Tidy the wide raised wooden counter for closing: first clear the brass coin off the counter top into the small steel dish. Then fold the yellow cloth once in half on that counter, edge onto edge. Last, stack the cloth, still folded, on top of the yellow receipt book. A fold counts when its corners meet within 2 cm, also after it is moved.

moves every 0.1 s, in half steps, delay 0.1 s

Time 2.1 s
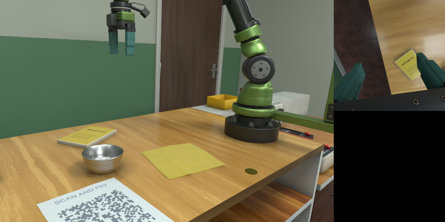C513 R462503473500600500564500423094e538440456

hold
R502502494
R503504484500500500497
R507508464
R513514445500500500497
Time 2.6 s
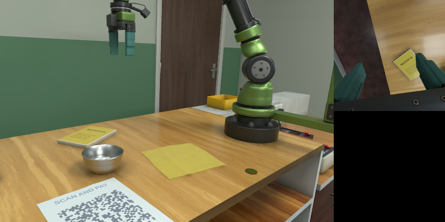C513 R462504470500600500564500423091e538440456

R519520426
R523524413500500500496
R528524406
R530526405500500500497
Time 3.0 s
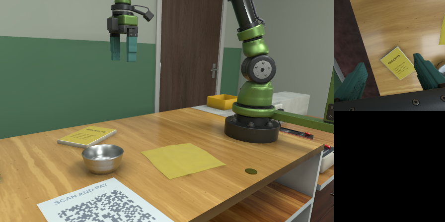C513 R467509453500600500564500423084e543438452

R532526405
R536526407500500500497
R540526408
R544526409498500499496
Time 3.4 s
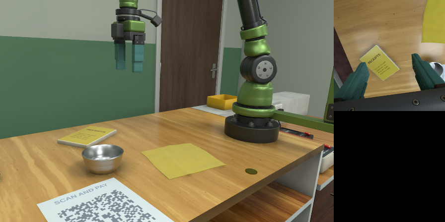C513 R474514433500600501564501423078e547436447

R548526415
R553528418500500500497
R559528420
R564528424498500499496
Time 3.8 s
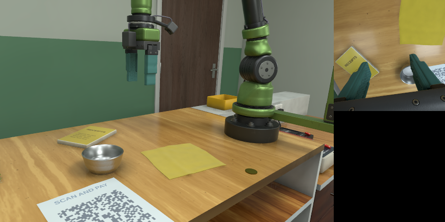C513 R485520414500600501564501423071e551435444

R571528430
R573530435500500500496
R578530439
R581530444500498500497
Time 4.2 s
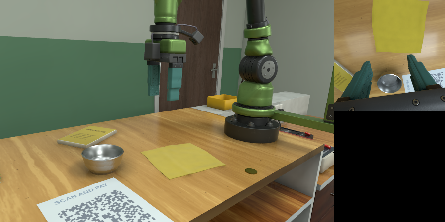C513 R500527399499600500564501423063e555434442

R585530451
R589532459499500497495
R591532464
R592532468500500500496
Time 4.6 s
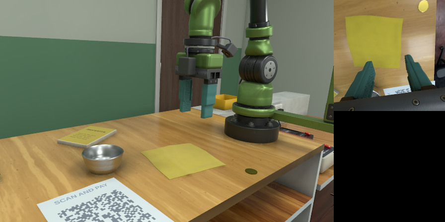C513 R519534389500600500564500423055e559434440

R594532475
R595532478500500500497
R588530482
R578528487
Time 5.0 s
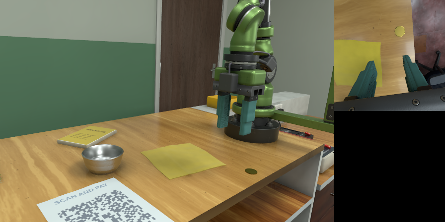C513 R540541383499600501564501423048e562434439

R559520492
R537512495
R520506498
hold
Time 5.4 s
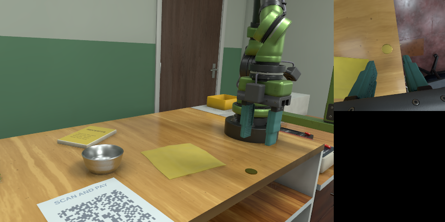C513 R551545382499600500564501423048e563434437

hold
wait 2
R498508499
R497520501
R496538505
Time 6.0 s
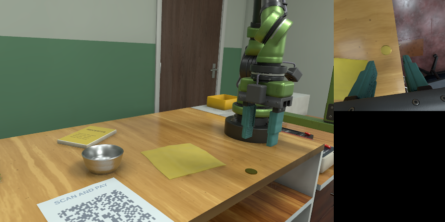C513 R551545381500600500564500423048e563434436

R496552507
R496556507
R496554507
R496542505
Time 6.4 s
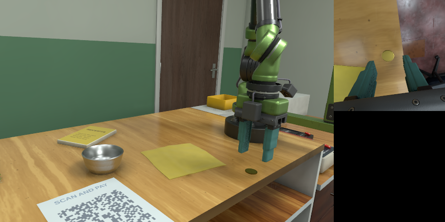C513 R550555383500600500564500423048e557436430

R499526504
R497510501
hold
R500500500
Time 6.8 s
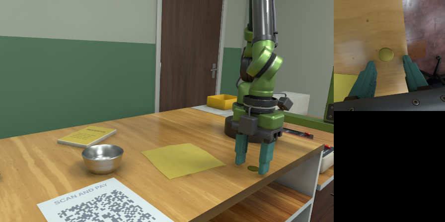C513 R549562384500600500564500423048e554439425

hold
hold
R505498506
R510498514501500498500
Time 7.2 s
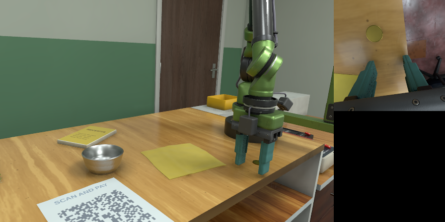C513 R549562384500600500564500423048e554439425

R519496527501500496500
R526494538503500497500
R529494541503500497500
R528498538
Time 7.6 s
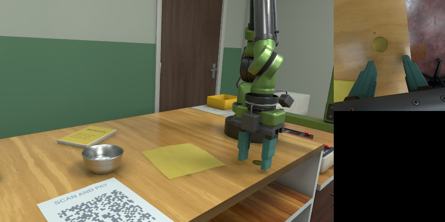C513 R553561389501600501564500423048e557437428

R519506527501500498500
R512514514
R506516506
R502516501503500499460
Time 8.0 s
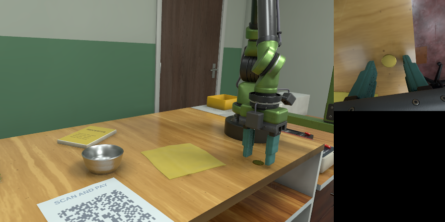C513 R558562395503600502564500423048e559436430

R500510500500500500460
R498504499500500500460
hold
hold
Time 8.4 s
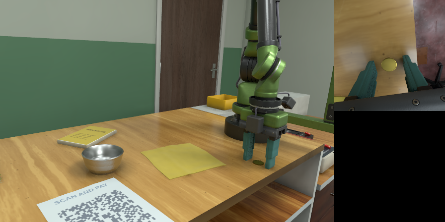C513 R558564395503600503564500423048e558437428

R500504500500500500461
hold
hold
hold
hold
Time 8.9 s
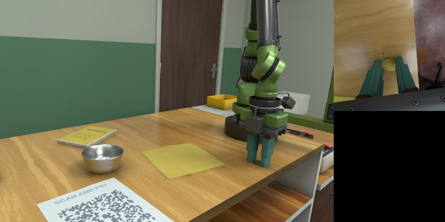C513 R558564395503600502564500423026e557437428

R497492501
R494478500
R489452496
R480432496
R458422493500502500500
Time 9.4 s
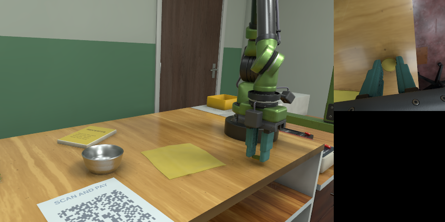C513 R557559395503600503564500423026e560435434

R437426488
R414448485500504500500
R399474487500508500500
R393492487502510501500
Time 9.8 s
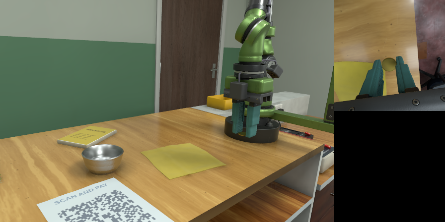C513 R544544392503600502563500422026e566433442

R391498486501508503500
R390500484499506502500
R392500484499506502500e431520478
R392500484500508500500
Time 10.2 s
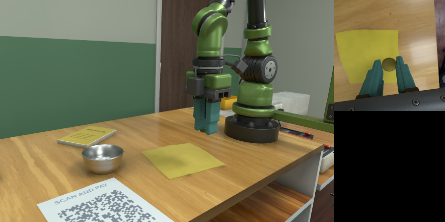C513 R520543389504600502558500418026e554436436

R392500484500508500500
R392500484499508502500
R394500485499508502500
R393500487499506502500
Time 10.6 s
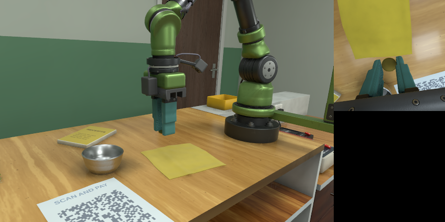C513 R497543386504600502553500415026e539442432

R394502485499506502500
R404500486499506502500
R418500488499506502500
R442500490
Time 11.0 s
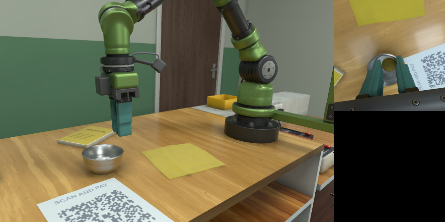C513 R474543383504600502549500413026e526452427

R466500494500502500500
R484500497500502500500
hold
R500500500
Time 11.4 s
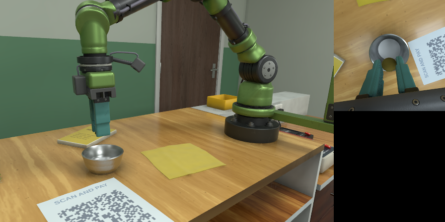C513 R465543382504600502547500412026e520457425

hold
hold
R500508500
R500520500
R502540501
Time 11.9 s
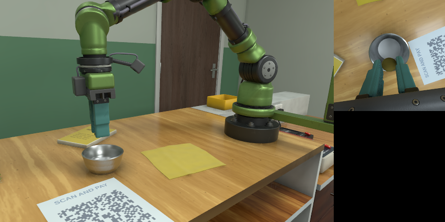C513 R465544382504600502547500412026e520457425

R504554501
R503556503
R503552503
R502540501
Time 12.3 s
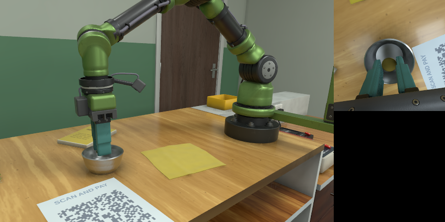C513 R466555383504600502547500412026e518460424

R500530500
R500522500
R502516501500500500510
R500508500500500500504
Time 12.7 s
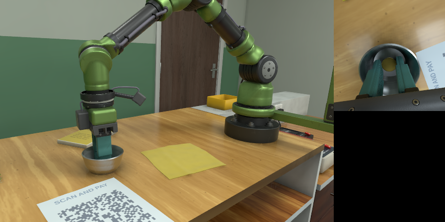C513 R466561383504600502547500411026e516463423

R500502500
R500500500
hold
hold
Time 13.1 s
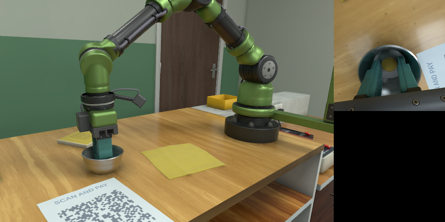C513 R466562383504600502547500411030e516463422

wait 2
R500490500
R498476499
R498452499
R500434500
R509420511
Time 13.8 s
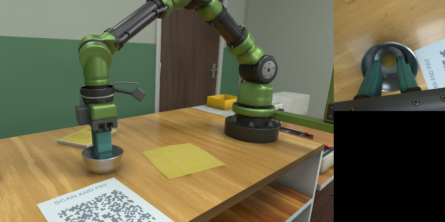C513 R466557383504600502547500411030e517461423

R525420527
R548448547499500502500
R565484565499500502497
R571504573499500502500
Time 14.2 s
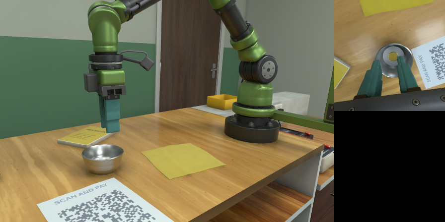C513 R471542388503600502547500412030e526450429

R573510574
R573512574499498502500
R572512571
R565512565500500500500
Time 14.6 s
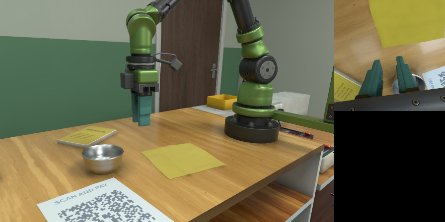C513 R487543404501600501547500412027e540440438

R556510556500500500500
R538506537
R522504522
R511502512500500500497
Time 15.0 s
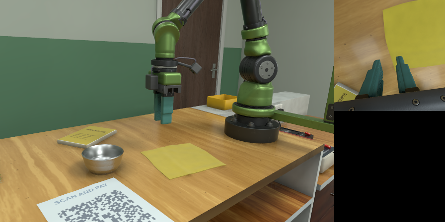C513 R499545416500600500547500412027e550436443

hold
hold
hold
hold
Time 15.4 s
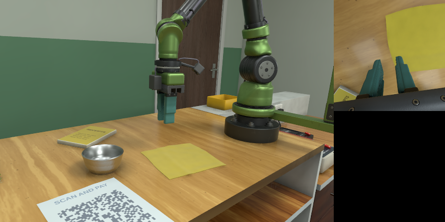C513 R501545417500600500547500412024e551435444

hold
R501510498
R501522498499500497500
R503542499497500497500
R503556499494500498500
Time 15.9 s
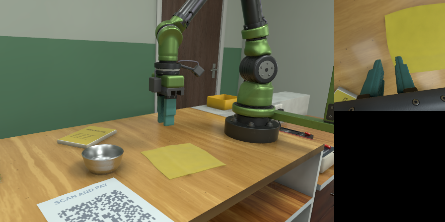C513 R501548417501600500547500412024e549436443

R504556499494500498500
R503546499496500499500e458516501
R502534501e468514502
R500526500498500499500e478510497
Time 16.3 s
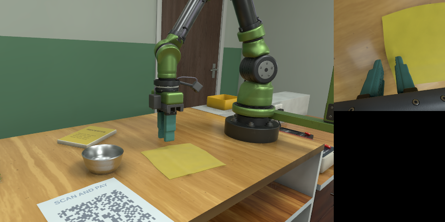C513 R501559417502600496547496412024e540439442

R500520500
R500516500
hold
hold
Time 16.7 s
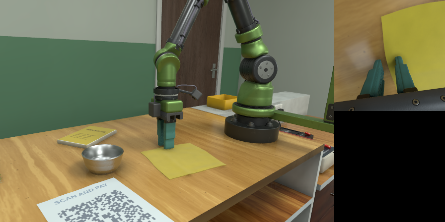C513 R501564417502600495547495412024e536441441

hold
R501502498500500500496
hold
R503502497
R504502495
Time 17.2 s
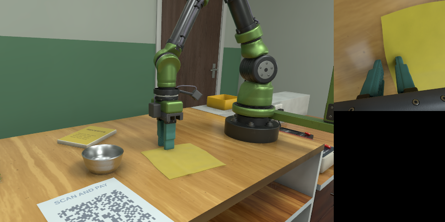C513 R501564417502600496547495412024e536441441

R504502495500500500496
hold
R501502496500500500496
R503502497
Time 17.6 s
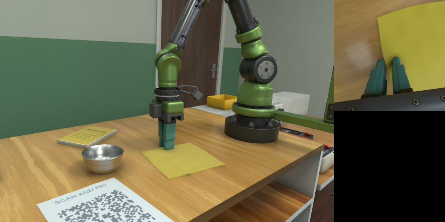C513 R502564416502600496547495412016e536441441

R503504497501500498497
R503504497
R503504497500500500497
R503502497
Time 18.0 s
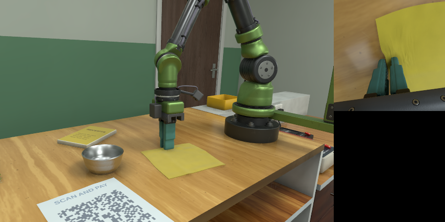C513 R502564415503600496547495412010e536441440

R503502497500500500497
R503498499
R503492497
R504480495502500501500
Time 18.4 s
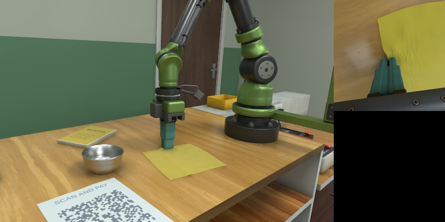C513 R502563415502600496547495412004e537441440

R506462489507500504497
R510446482511500506500
R515444471515500507500
R520450462518500510505
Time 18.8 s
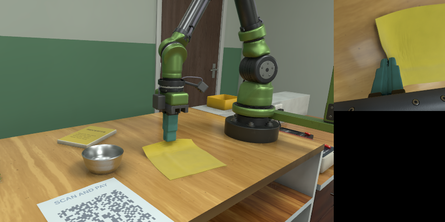C513 R504555412500600500547500412002e545438440

R523464455522500511500
R526478452525500512500
R527494450525500514500
R526504452525500514500
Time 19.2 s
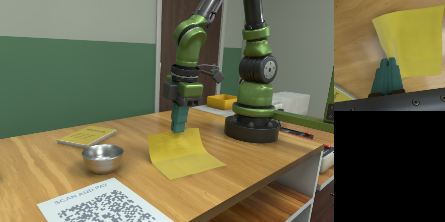C513 R509547403492598516547518413002e551437435

R525514455525500512500
R523518459522500511500
R518516470516500509500
R510510482510500507500
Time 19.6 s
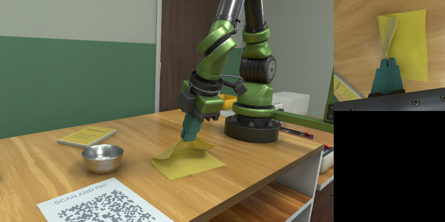C513 R514549393482592534544538419002e548441423

R505504491
hold
hold
hold
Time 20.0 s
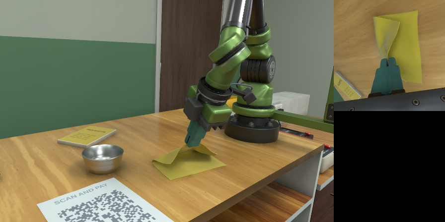C513 R515551390479590538542544421002e548443418

R502504494502500501490
R506510487506500502500
R511518478508500502500
R515524473509500505500
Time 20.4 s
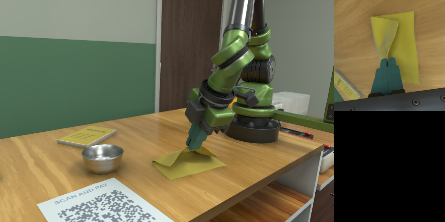C513 R516552388478589541542546422002e548444416

R515524473511500506500
R512524476509500505500
R508522482507500504500
R507522485505500504500
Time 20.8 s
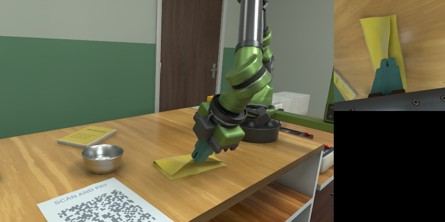C513 R519557383475585547540553425002e547450407

R506518489505500504500
R504514493505500504511
R504508495
hold
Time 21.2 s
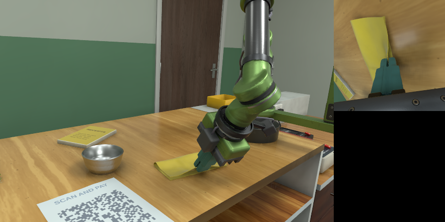C513 R520561381473582550539557427002e547454402

R500500500
hold
hold
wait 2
R502492494
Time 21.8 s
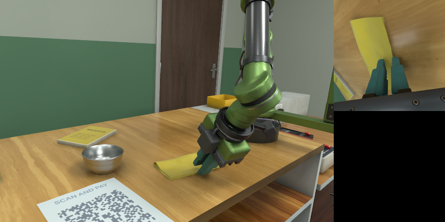C513 R520561381473582550539557427013e547455401

R505482491499500497500
R504472493495500496500
R500466500489500494503
R491470516480500490500
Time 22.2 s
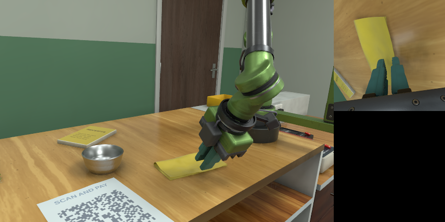C513 R521557379475584548540554426013e548453403

R483480532471500485505
R478482541468500483500
R478482543468500481500
R478482543468500481500
